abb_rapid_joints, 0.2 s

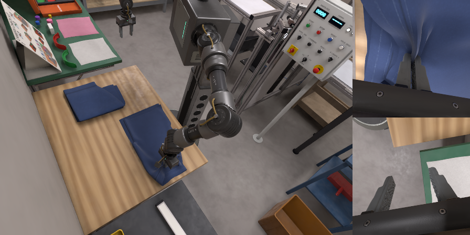R joints 115 35 -125 136 -62 0 -108, 388 -250 262, 0 0 -100, 92 40 0, 59. L joints 65 83 -117 102 -39 -13 -53, 268 569 25, 0 0 -100, 38 -92 0, 4. Torso joints 852. Base. Camera 502 979 1048, -28 -54 -79, -95 24 18
T_ROB_R: MoveAbsJ [115.0,34.8,-125.3,135.9,-61.7,0.2,-108.5], vmax, fine, tool0;
T_ROB_R: g_MoveTo 59.1;
T_ROB_L: MoveAbsJ [64.6,82.6,-117.0,102.4,-38.8,-13.0,-53.2], vmax, fine, tool0;
T_ROB_L: g_MoveTo 4.1;
Set_torso [851.7];
Set_base [0.0,0.0,0.0];

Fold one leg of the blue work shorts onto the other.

T_ROB_R: MoveAbsJ [115.0,34.6,-125.2,135.9,-61.7,0.3,-108.3], vmax, fine, tool0;
T_ROB_L: MoveAbsJ [63.6,81.7,-117.4,101.0,-37.4,-12.7,-53.5], vmax, fine, tool0;
T_ROB_L: g_MoveTo 14.1;
